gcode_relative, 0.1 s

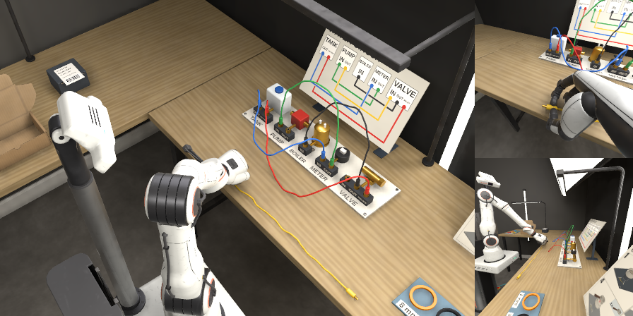R 398 379 5, -7 46 -89, 99 11 -2, 0, tips 24 53 154, 32 78 156, 9 64 89, -14 60 80, -31 59 72. Base. Camera -172 -608 1373, 36 55 -75, 81 -58 -3

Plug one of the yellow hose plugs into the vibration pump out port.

G91 G1 X0.5 Y0.7 Z18.6 A0.3 B-2.2 C1.5 S0.0
M100 (thumb) -0.2 -4.0 2.4
M100 (index) -1.1 4.1 2.9
M100 (ring) 0.4 1.4 -1.8
M100 (little) -0.6 1.0 -0.7
